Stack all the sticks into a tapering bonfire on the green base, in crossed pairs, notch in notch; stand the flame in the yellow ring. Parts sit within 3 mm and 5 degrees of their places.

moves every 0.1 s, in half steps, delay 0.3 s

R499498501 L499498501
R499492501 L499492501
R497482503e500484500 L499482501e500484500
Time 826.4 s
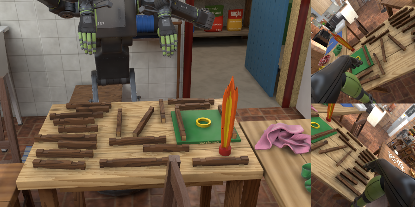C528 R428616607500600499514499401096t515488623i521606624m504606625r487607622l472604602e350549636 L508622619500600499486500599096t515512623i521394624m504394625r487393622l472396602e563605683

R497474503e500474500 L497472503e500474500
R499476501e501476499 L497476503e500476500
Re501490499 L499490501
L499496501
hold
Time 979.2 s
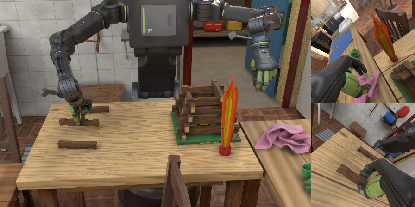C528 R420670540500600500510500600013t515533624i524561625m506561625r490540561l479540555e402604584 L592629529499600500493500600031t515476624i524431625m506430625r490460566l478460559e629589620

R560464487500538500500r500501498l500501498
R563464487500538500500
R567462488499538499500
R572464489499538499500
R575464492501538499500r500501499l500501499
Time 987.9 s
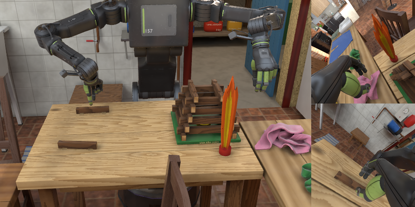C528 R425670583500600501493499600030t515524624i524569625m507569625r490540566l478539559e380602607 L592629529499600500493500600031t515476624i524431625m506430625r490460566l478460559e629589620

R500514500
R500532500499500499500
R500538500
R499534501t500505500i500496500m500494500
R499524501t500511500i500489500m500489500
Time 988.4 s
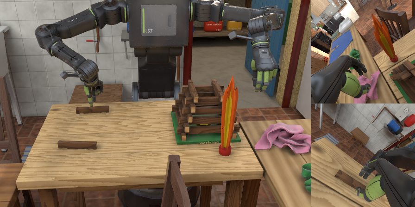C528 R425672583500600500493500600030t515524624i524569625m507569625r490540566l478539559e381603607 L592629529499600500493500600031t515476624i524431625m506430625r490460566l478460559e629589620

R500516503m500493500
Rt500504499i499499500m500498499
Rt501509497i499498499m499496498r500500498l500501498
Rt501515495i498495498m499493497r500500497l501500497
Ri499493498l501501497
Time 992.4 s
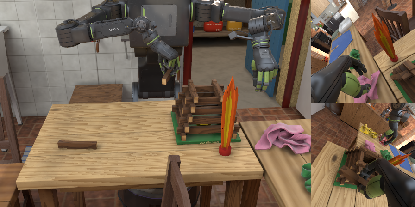C528 R512630565499600500595501470013t515533624i523562625m506561625r490543555l478542550e413592575 L593629529499600500493500600031t515476624i524431625m506430625r490460566l478460559e629589620

R546486493499538499500
R544486493499538499500
R541486494500538500500
R539490492500538500500
R538492494500538500500e565482494
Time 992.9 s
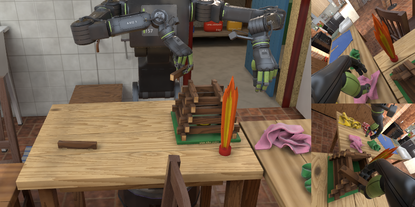C528 R526626563500600499579500438013t515533624i523562625m506561625r490543555l478542550e429588569 L593629529499600500493500600031t515476624i524431625m506430625r490460566l478460559e629589620

R537492495500538500500
R534494495499538499500
R532500497499538499500
R530500497500538500500e564480506
R527504497500538500500e559466510
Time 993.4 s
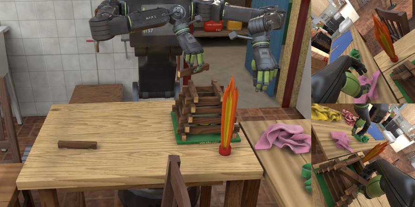C528 R537624560499600500551500414013t515533624i523562625m506561625r490543555l478542550e447583567 L593629529499600500493500600031t515476624i524431625m506430625r490460566l478460559e629589620

R522510496500538500500e557480511
R515516498500534500500
R511520499499528499500
R506526500497520500500
R501526501499512501500
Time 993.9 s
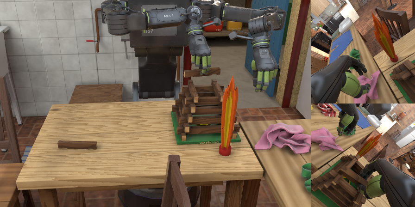C528 R545626559500600500518500402013t515533624i523562625m506561625r490543555l478542550e463579569 L593629529499600500493500600031t515476624i524431625m506430625r490460566l478460559e629589620

R497514503500506500500
R497504503
hold
hold
hold
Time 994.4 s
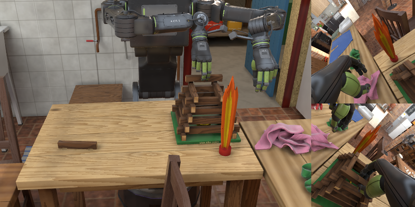C528 R546632558499600499504499400013t515533624i523562625m506561625r490543555l478542550e470582570 L593629529499600500493500600031t515476624i524431625m506430625r490460566l478460559e629589620

hold
R497496503
R495496503
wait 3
R499500501
R500502500501498501500
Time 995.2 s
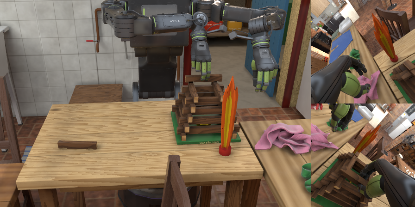C528 R546632559500600499504499400013t515533624i523562625m506561625r490543555l478542550e469582570 L593629529499600500493500600031t515476624i524431625m506430625r490460566l478460559e629589620

R500506500
R499510501
R497512503
R497510503
R499506501
hold
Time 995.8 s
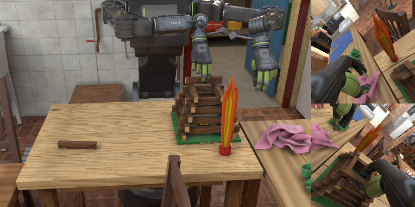C528 R546634558499600500505500400013t515533624i523562625m506561625r490543555l478542550e470583570 L593629529499600500493500600031t515476624i524431625m506430625r490460566l478460559e629589620

hold
R497500503t501511497i499495499m500494498
Rt500504499i500498499m500498499
Rt500499500i500501500m500501500
Rt500497500i500503500m500503500
Rt500495500i500505500m500505500
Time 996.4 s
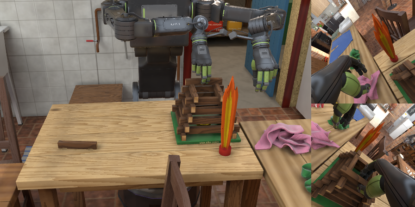C528 R546636558499600500505500400013t515533624i523561625m506561625r490543555l478542550e470585570 L593629529499600500493500600031t515476624i524431625m506430625r490460566l478460559e629589620

R499494501t500498500i500502500m500502500r500499502l500499501
R497474500t500495500i500505500m500505500r500498504l500498504
R492456500r500499503l500499503
R465452491r500498506l501499505
R435460479e436462488
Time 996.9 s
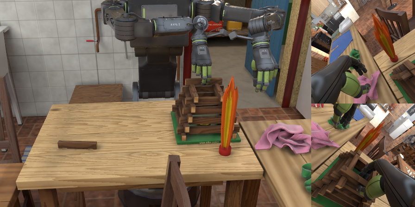C528 R547636558499600500505500400022t515528624i523566625m507565625r490543556l478542551e470585570 L593629529499600500493500600031t515476624i524431625m506430625r490460566l478460559e629589620

R412478469r500500504e414460488
R400496467r500500502l500500502e403480491
R396508466r500500502e399500496
R397516465500502500500r500500502l500500502e397510501
R400520464r500500502e401516508
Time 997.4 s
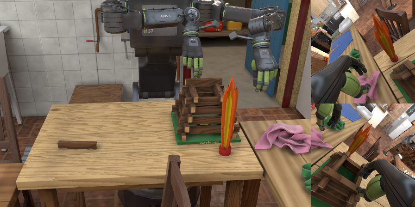C528 R535626554499600499505499400029t515525624i523569625m507569625r490541563l479540557e457577568 L593629529499600500493500600031t515476624i524431625m506430625r490460566l478460559e629589620

R400524467500502500500e403526515
R400528467e405530522
R400532467500502500500l501499501
R400532467500504500500
R402536466
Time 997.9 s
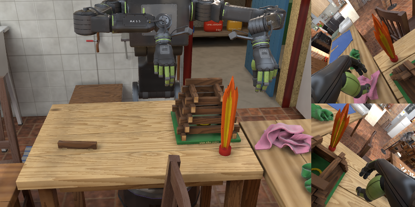C528 R507631544500600500504500400029t514525624i523569625m507569625r490541566l478540559e429579569 L593629529499600500493500600031t515476624i524431625m506430625r490460566l478460559e629589620

R406540467500502500500e430518539
R406542467500504500500e433516542
R406542467e440518543
R405546468500504500500e444520544
R406544470500504500500e453514541
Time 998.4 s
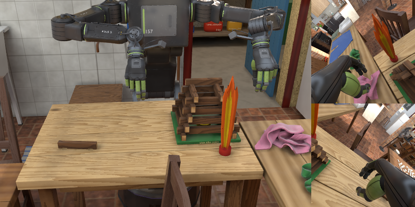C528 R480641534499600500502500400029t514525624i523569625m507569625r490541566l479539560e406586579 L593629529499600500493500600031t515476624i524431625m506430625r490460566l478460559e629589620

R408546468499504499500
R409548467499506499500
R410548468
R409550470500504500500
R409548470499506501500e485508519
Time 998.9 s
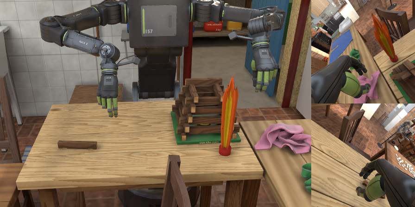C528 R455654525500600500498500400029t514525624i523569625m507569625r490541566l479539560e391591590 L593629529499600500493500600031t515476624i524431625m506430625r490460566l478460559e629590620

R418538472499506501500
R428528476
R444518482499502499500
R460506488499502499500
R478500494
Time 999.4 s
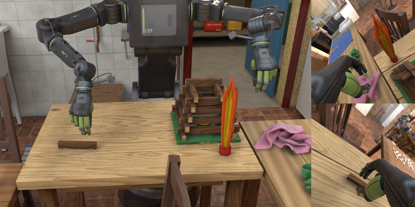C528 R431667516499600500493500400029t514525624i523569625m507569625r490541566l479539560e386594597 L592628529499600500493500600031t515476624i524431625m506430625r490460566l478460559e629589620

hold
hold
hold
hold
hold
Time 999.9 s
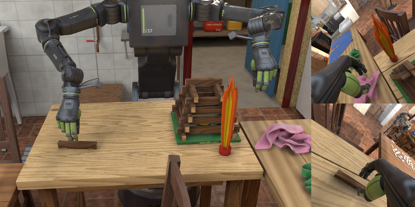C528 R421670513500600500492500400029t514525624i523569625m507569625r490541566l479539560e385595598 L592629529499600500493500600031t515476624i524431625m506430625r490460566l478460559e629589620

R501498501
hold
R501498501
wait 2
R501516501501500501500
R500536500504502501500
R500542500
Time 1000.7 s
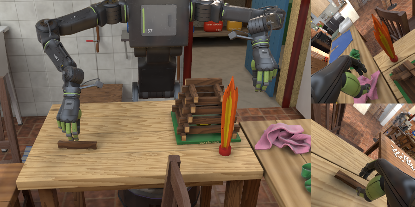C528 R422670513500600500492500400029t514525624i523569625m507569625r490541566l479539560e385595598 L592629529499600500493500600031t515476624i524431625m506430625r490460566l478460559e629589620

R500536500500500500500t501505500i500495500m500494500
R500524503t501501500i500498500m500499500
R500514503t501506499i500497499m500497499r500500499l500500499
R500506503t500503500i500496500m500495500r500499500l500501500
Rm500496500
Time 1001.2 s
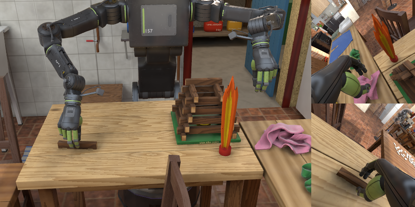C528 R422678512499600502492502400028t515526624i523568625m507568625r490541566l479539560e387599596 L592629529499600500493500600031t515476624i524431625m506430625r490460566l478460559e629589620

Rm500496501
Rt500503500i500496500m500496500
Ri500496500l500499500
R499494501t500501500i500499500m500498499
R499480501t500508498i500498499m499497498r500501498l500500498
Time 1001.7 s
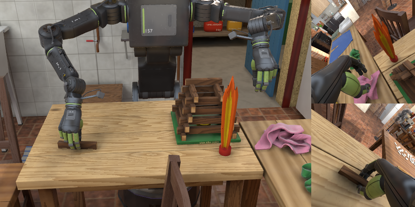C528 R422681512499600502492502400017t515530624i523562625m507562625r490540566l479540560e388600596 L593629529499600500493500600031t515476624i524431625m506430625r490460566l478460559e629589620

R503462503t501515496i499495498m499494497r500500497l501500497e494476500
R523442507499498499500t501517495i499493498m499493497
R546428512i499492498m500491497r500500497l501501497
R567426515500498500500t501516495i499491497r500500497l501500497
R582430517500496500500
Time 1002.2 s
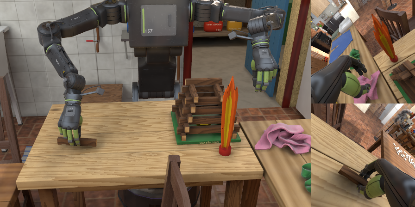C528 R422675513499600501492501400014t515532624i524561625m506561625r490540564l479539558e387598596 L592629529499600500493500600031t515476624i524431625m506430625r490460566l478460559e629589620

R589436518r500500497l500500498
R592442518500498500500e532482464
R593446519500498500500r500501497l500500498e535476461
R595446520500496500500
R595452523l500501498
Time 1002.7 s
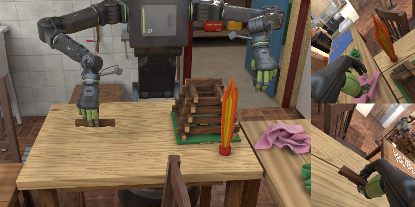C528 R443657516500600501494501400013t515532624i524560625m507560626r491540560l479540554e389592593 L593629529499600500493500600031t515476624i524431625m506430625r490460566l478460559e629589620

R597448520500498500500
R597456520500498500500r499501499
R597458520500498500500
R599460521500498500500e571476459
R599460521500496500500t502516494r500501499l500501499
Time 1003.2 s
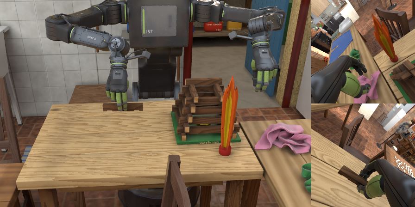C528 R469644521499600500497500400013t515532624i524560625m507560626r491541557l479541552e400587582 L593628529499600500493500600031t515476624i524431625m506430625r490460566l478460559e629590620

R599462521
R599468521500498497500
R600468520499498499500e592484475
R602470521500498500500e598482480
R602476521500496500500e597484488
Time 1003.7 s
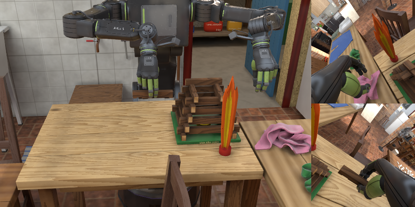C528 R497634527499600500499500400013t515532624i524560625m507560625r490542556l478542551e421582572 L593629529499600500493500600031t515476624i524431625m506430625r490460566l478460559e629589620

R603482523499496499500
R603484523
R600490523499498499500
R589502521499496499500
R575512516e574508513
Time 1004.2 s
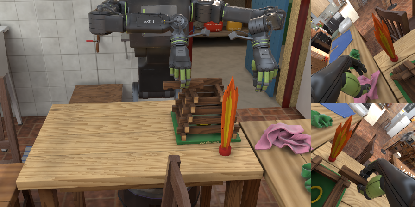C528 R526627532500600500502500400013t515532624i524560625m507560625r490542556l478542551e446578567 L593629529499600500493500600031t515476624i524431625m506430625r490460566l478460559e629589620

R549520511499498499500e554506511
R526522507
R509516505
hold
hold
